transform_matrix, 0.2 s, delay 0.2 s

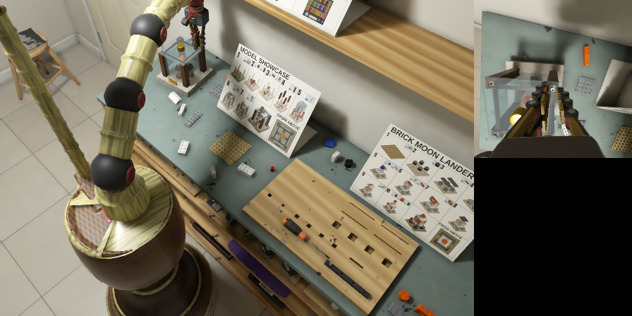R 669 482 189, 0 1 -100, 40 -92 -1, 15. Base. Camera -65 -753 1298, 35 47 -81, 79 -61 -1
matrix: 0.918 0.396 0.001 0.669 0.396 -0.918 0.009 0.482 0.004 -0.007 -1.000 0.189; gripper: 0.015
base: 0.000 0.000 0.000

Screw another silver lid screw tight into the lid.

matrix: 0.175 0.985 0.002 0.674 0.985 -0.175 0.003 0.478 0.003 0.001 -1.000 0.189
